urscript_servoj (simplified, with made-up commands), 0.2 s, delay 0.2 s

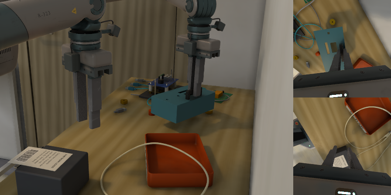R joints 92 40 -82 111 95 -99 9, 561 -187 142, -1 0 -100, 89 -46 -1, 42. L joints 104 25 -110 74 107 -81 109, 724 178 117, -1 0 -100, 90 -44 -1, 10. Torso joints 681. Base. Camera 944 -843 466, -32 88 -34, 94 35 2
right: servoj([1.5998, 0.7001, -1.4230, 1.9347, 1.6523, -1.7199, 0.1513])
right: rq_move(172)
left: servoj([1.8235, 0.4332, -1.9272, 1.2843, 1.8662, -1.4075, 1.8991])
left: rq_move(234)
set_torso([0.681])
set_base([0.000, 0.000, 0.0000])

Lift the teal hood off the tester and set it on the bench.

right: servoj([1.6001, 0.7012, -1.4222, 1.9370, 1.6534, -1.7197, 0.1528])
left: servoj([1.7523, 0.3428, -1.9276, 1.1867, 1.8395, -1.3665, 1.8565])
left: rq_move(255)
set_base([0.000, 0.000, -0.0001])
